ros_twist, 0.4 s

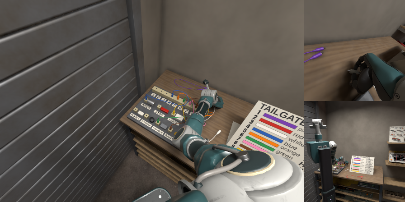R 433 -633 868, 25 -9 -96, -33 -94 0, 1, tips 17 35 106, 20 56 107, 7 45 62, -10 43 56, -22 42 51. Base. Head -25 52. Camera 121 -37 1594, 56 -26 -79, -42 -91 0

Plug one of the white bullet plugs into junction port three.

twist: {linear: {x: 0.048, y: -0.005, z: -0.040}, angular: {x: -0.01, y: 0.00, z: 0.28}}
gripper: {position: 0.000}
thumb: {thumb_x: 0.000, thumb_y: -0.008, thumb_z: 0.005}
index: {index_x: -0.001, index_y: 0.009, index_z: 0.007}
middle: {middle_x: 0.000, middle_y: 0.000, middle_z: 0.000}
ring: {ring_x: 0.000, ring_y: 0.000, ring_z: 0.000}
little: {little_x: 0.000, little_y: 0.000, little_z: 0.000}
cmd_vel: {linear: {x: 0.000, y: 0.000}, angular: {z: 0.000}}
head: {pan: 0.00, tilt: 0.00}
